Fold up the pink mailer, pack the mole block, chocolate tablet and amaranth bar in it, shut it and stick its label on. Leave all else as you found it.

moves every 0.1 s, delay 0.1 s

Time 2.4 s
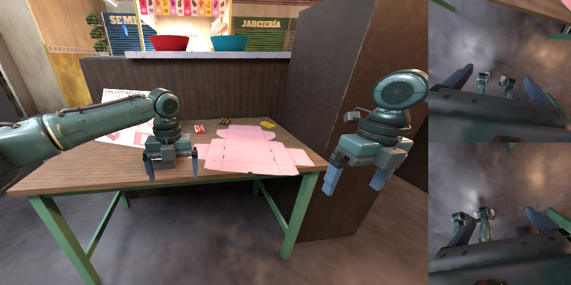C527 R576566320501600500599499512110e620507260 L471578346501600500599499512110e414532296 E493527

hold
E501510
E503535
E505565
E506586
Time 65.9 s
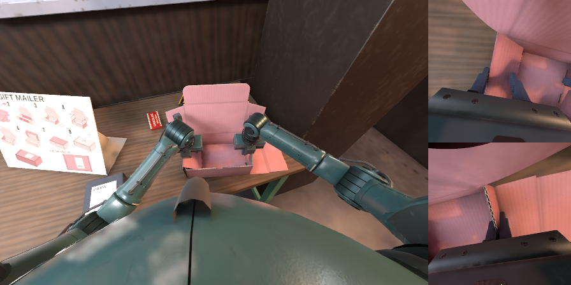C552 R532647355498598519600501505003e584591289 L475633346497592539600499508046e433604268 E495552

L507495503
L507496503
hold
hold
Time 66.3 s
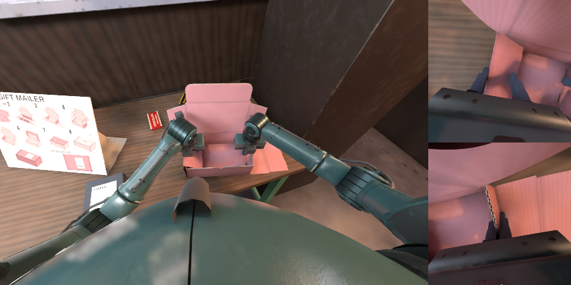C552 R532647355497598519600502505003e584591289 L476632346496592539600501508046e434604268 E495552

R498509498 L505500502
R498505500 L504502502
R498501501 L502503502
R498498501
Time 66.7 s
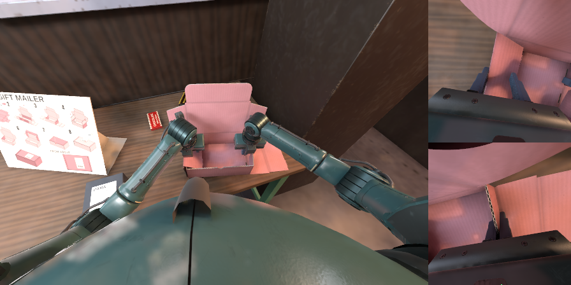C552 R532647355498598519600501505003e583591289 L476633346497592539600500508046e434604267 E495552

R498498501 L503501502
R497498500 L505500501
L505500501
R496500499500498500500 L504499501
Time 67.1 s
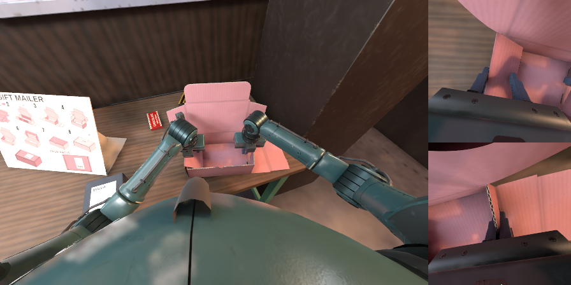C552 R532647355500598518600500504004e583590290 L477633346497592539600500508046e434604267 E495552

R496500500500498500505
hold
hold
hold
R497499499500498500492 L501501501
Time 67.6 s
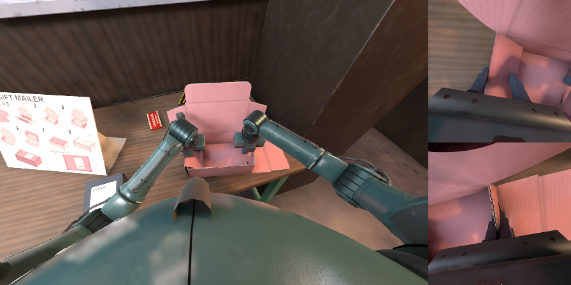C552 R532647355500598517600500505004e583590290 L477633346497592539600500508046e434604268 E495552

R498499499 L500503500
R498499499 L500504500
R498499499 L501503500
L503503500
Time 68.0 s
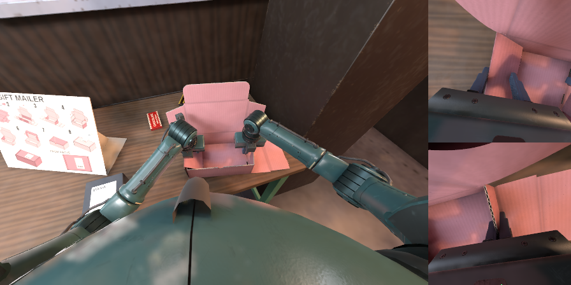C552 R532646355500598517600499505003e583590290 L476634346497592539600500508046e434604267 E495552

R498500499500499501500 L505502501
L507501501
R499499500 L505499501
hold
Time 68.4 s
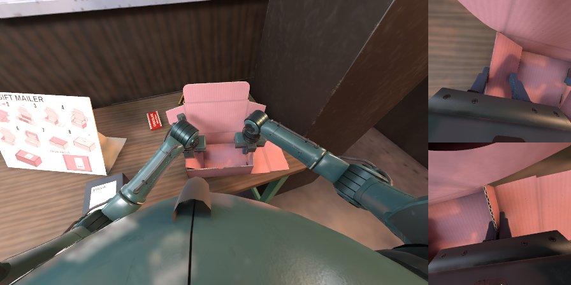C552 R533646355499599517600500505002e583590290 L478634346497592539600500508045e435604267 E495552

L503499501
hold
hold
L500505501500500500493
L498510501500500500486
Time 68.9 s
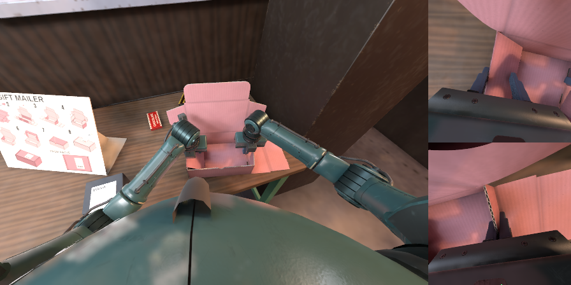C552 R533647355500599517600500504002e583590290 L478635346496592539600501508044e435604267 E495552

L497513500
L499513500500500499490
L497516499500500499490
L497513499500500499473
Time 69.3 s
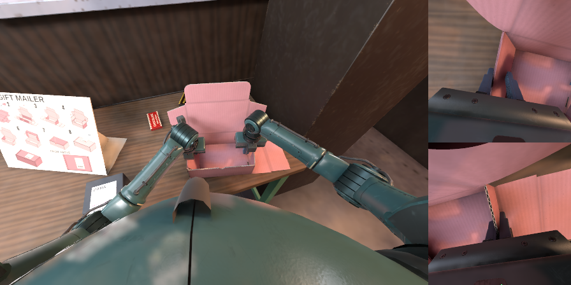C552 R533647355500599516600500504003e583590290 L476638346496592540600501508026e434605266 E495552

L495514499
L494518499
L495517499
L498514499
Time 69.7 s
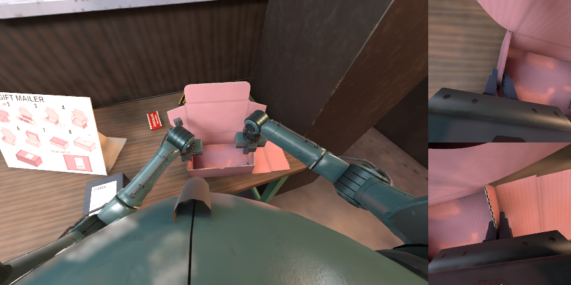C552 R533647355500599517600499504003e583590290 L474639347498591541600499508009e432605265 E495552

hold
hold
hold
hold
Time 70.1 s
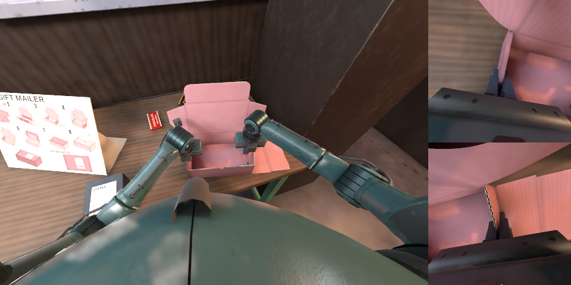C552 R533647355500599517600500504003e583590290 L474639346497591540600499508008e432605265 E495552

hold
hold
hold
hold
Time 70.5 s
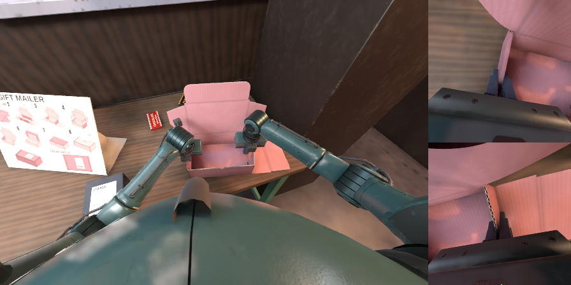C552 R533647355500599517600499504003e583590290 L474639346497591540600499508008e432605265 E495552

hold
R497500501501498501507 L500517499498500501507
R498501501 L500521499
R499501501 L500522499498500501507
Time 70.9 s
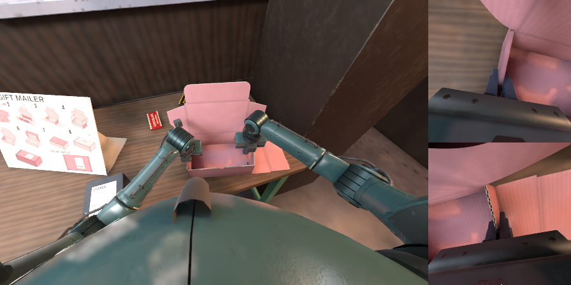C552 R533647355499599517600500505003e583590290 L474642346497592540600500508009e432605264 E495552

R499500500501499500507 L500520499
R500500500 L500519499
R500500501500499500500 L500519499499501500500
L501519499
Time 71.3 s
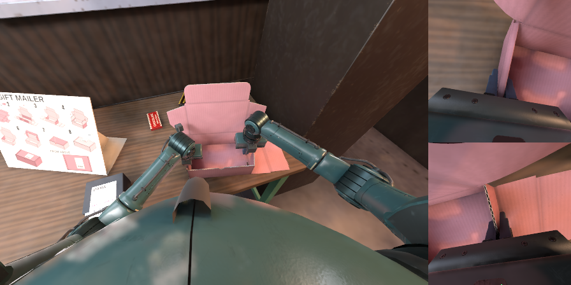C552 R533647355499598517600500506003e584590290 L474647346497592540600500509010e432606263 E495552

R499500501500499500523 L501520499
R499497501 L501520499
R501494501e504495503
R501488502
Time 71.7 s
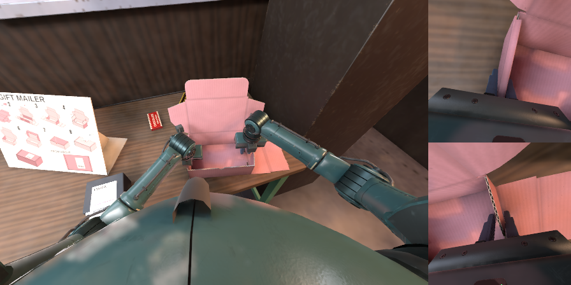C552 R533645355499598518600500506026e584590291 L474648347497592539600500509009e433606264 E495552

R500483502
R500471502
R500460503500500500500
R501463503505500500500
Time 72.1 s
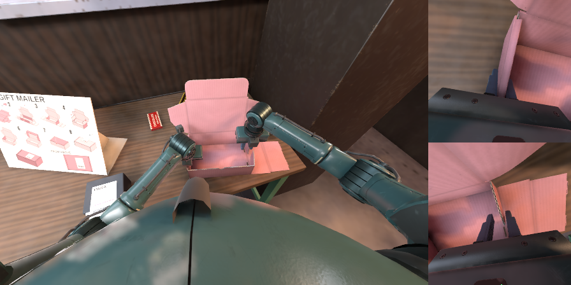C552 R533633355499598518600500507026e586586293 L474648347497592539600500509009e433606264 E495552

R504474502511499501500
R515484502512499500500
R529489504511500499500
R541493505508501498500
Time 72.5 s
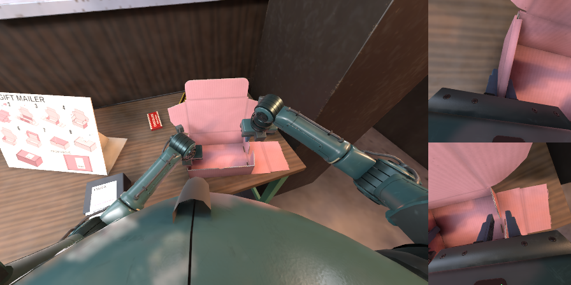C552 R539624356499594534600499507026e595584288 L474648347497592538600500509010e433606264 E495552

R549495505506501497497
R552499505506501496500
R551504504506502496497
R551508503505502497500
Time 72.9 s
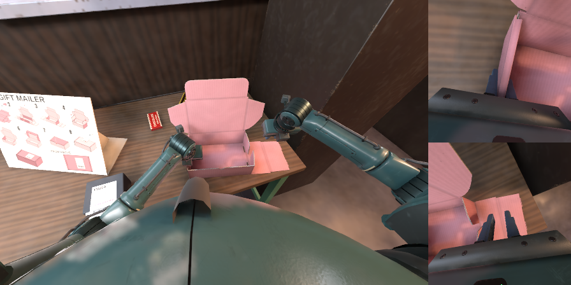C552 R559623357504590543600493505020e609579279 L474648347497592538600500509010e433606264 E495552

R550514503505502497497e526484477
R540526502506502497500
R529535502505501496497
R515526501503501498500
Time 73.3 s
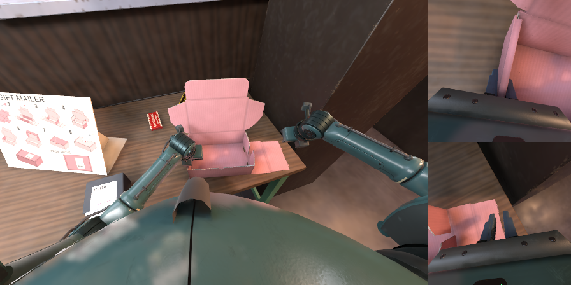C552 R576632357509586549599489502014e616576271 L474648347497592538600500509010e433606264 E495552

R506510501501500499497
R501502501
R500502502500500500497
hold
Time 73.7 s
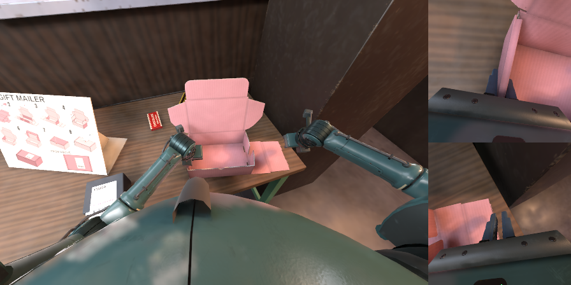C552 R578634357510586551599488501006e616576270 L474648347497592538600500509010e433606264 E495552

R500501501500500500497
hold
hold
R500502502
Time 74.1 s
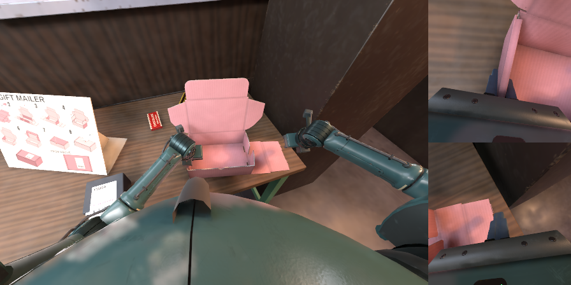C552 R578634357510585551599488501000e616576270 L474648347497592538600500509010e433606264 E495552

hold
L500517500
L500520500
L500522500
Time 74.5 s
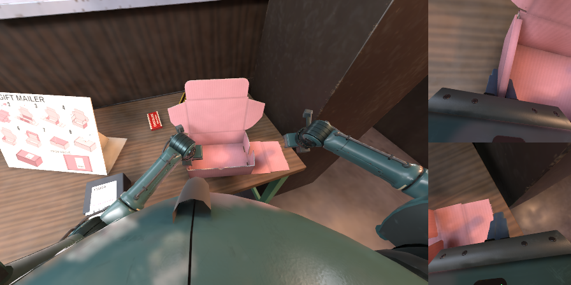C552 R578634357510585551599488501000e616576270 L474648347497592538600500509010e433606264 E495552

hold
L500522499
hold
hold
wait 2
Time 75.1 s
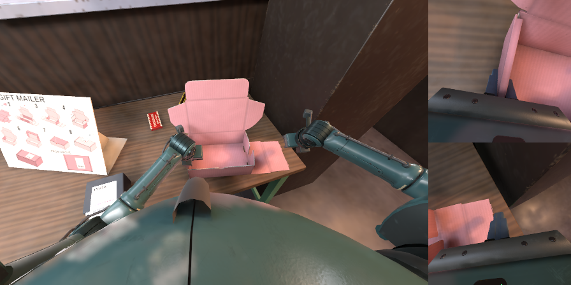C551 R578634357510585551599488501000e616576270 L474648347497592538600500509010e433606265 E495552

hold
hold
hold
hold
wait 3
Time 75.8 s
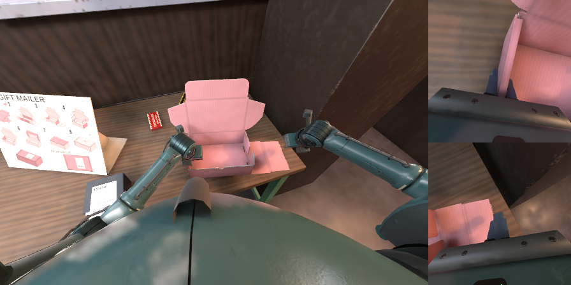C551 R578634357510585551599488501000e616576270 L474648347497592538600500509010e433606265 E495552

hold
hold
hold
hold
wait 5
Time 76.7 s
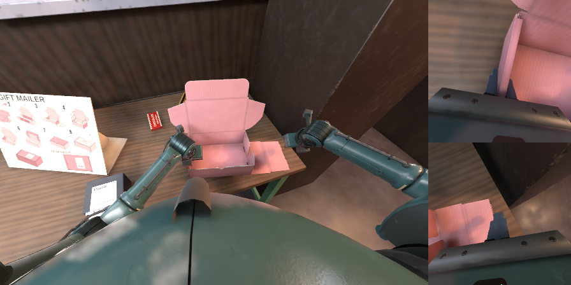C551 R578634357510585551599488501000e616576270 L474648347497592538600500509010e433606265 E495552

R500516502 L500522500501501500490
R500528502
R500527501
R500517501
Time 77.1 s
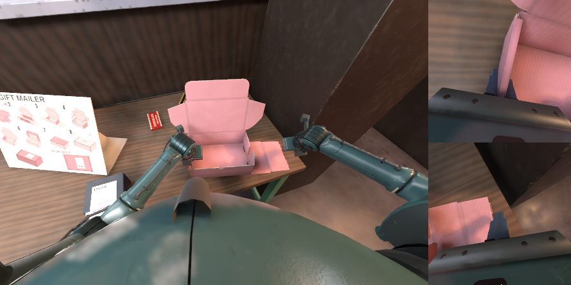C551 R578642358510586551599488501000e614579270 L474648347497592538600500509009e433606265 E495552

R501513501
R500513502
R500513502
R499513501
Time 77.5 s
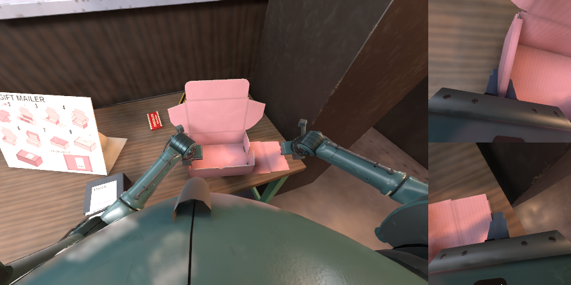C551 R578646358510585551599488501000e613581269 L474648347497592538600500509009e433606265 E495552

R496509501
R492505501
R487505501
R484505501499500501500
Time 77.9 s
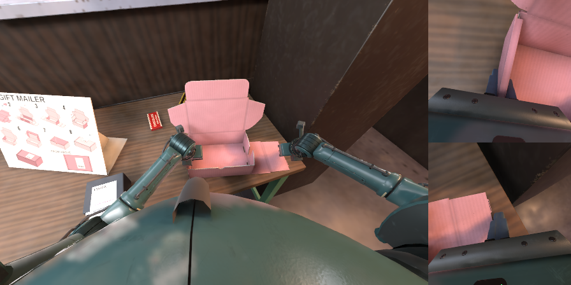C551 R577647358511585551599487501000e612582270 L474648347497592538600500509009e433606265 E495552

R487505501
R491503501
R491496501
R490486501
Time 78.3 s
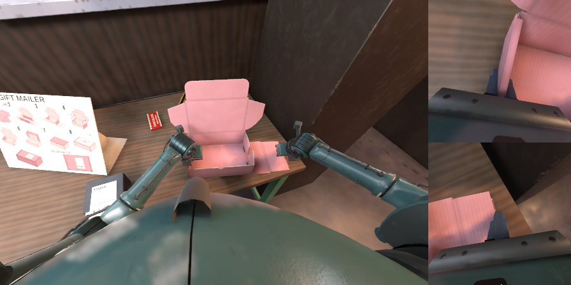C551 R575647357512585551599486500000e611583270 L473648347497592538600500509009e433606265 E495552

R488479502
R485480502
R483481501
R484485502
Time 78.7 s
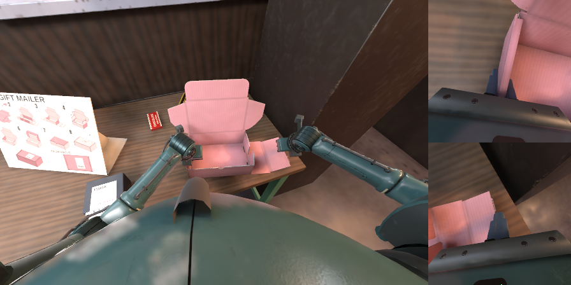C551 R573638357512585551599486500000e612581271 L474648347497592538600500509009e433606265 E495552

R497501502e502496501
R510517503
R513523503
R509520503
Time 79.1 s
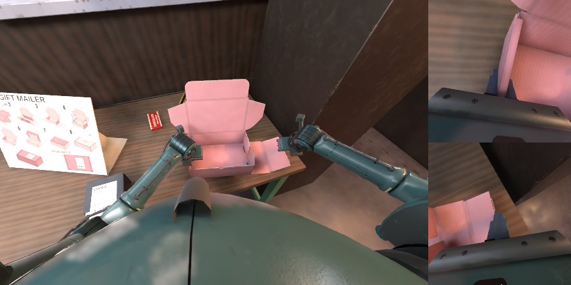C551 R575641357511585551599487501000e613580270 L474649347497592538600500509009e433606265 E495552

R505515502
R504512502
R504510502
R503510502
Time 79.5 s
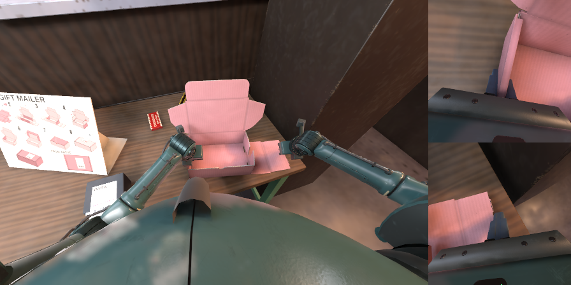C551 R577646358510585551599488501000e613581270 L474649347497592538600500509009e433606265 E495552

R502507502
hold
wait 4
R500503502
R500503503
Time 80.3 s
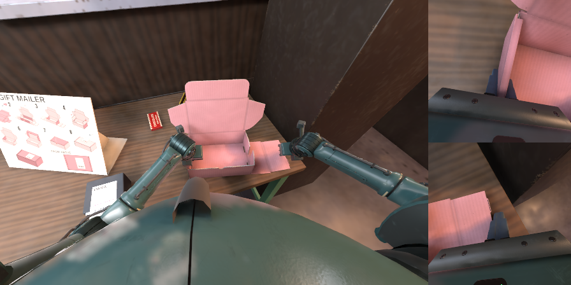C551 R578647358510585551599488501000e612582270 L474649347497592538600500509009e433606265 E495552

hold
hold
hold
R495501501
R491499500499500500500 L500521499
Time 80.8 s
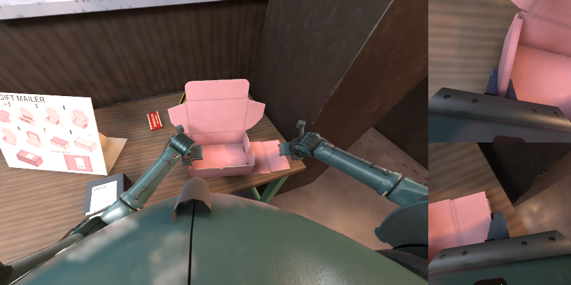C551 R578647358510585551599488501000e612582270 L474649347497592538600500509009e433606265 E495552

R489492501497500501500
R490486502495499502500
R486484502493497506500
R484487502492495510500
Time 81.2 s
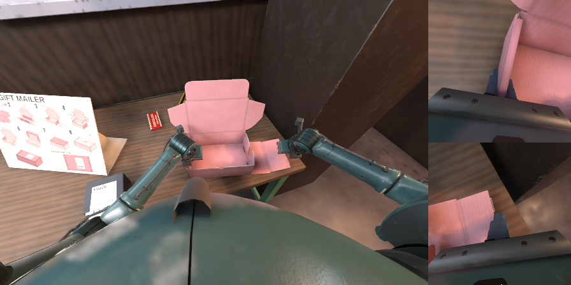C551 R574643357509588547599489502000e612580272 L473649347497592538600500509009e433606265 E495552

R482493502492494512500
R481499502493494513500
R478504502493495515500
R476507501493494514540
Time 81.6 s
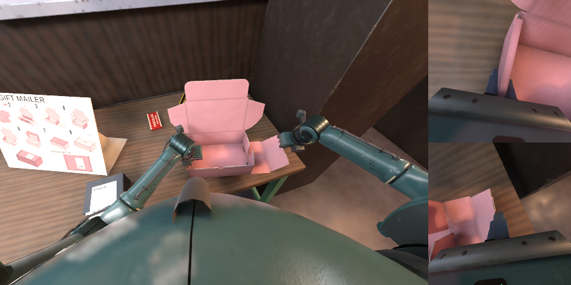C551 R570638358492592538599504509000e613578274 L473649347497592538600500509009e433606265 E495552

R478509500495495510540
R483511499497497505540
R494507501499499502540
R496509501499499500534
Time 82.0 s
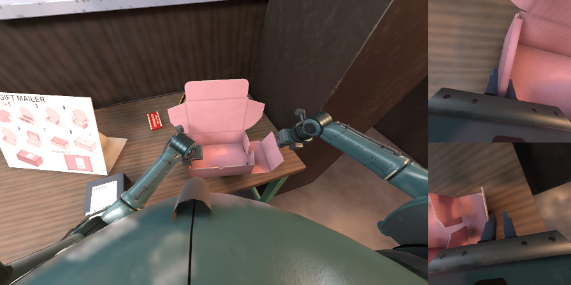C551 R565638358480592533598516513024e612578275 L474649347497592538600500509009e433606265 E495552

hold
R498510501499500499500
hold
R496508500
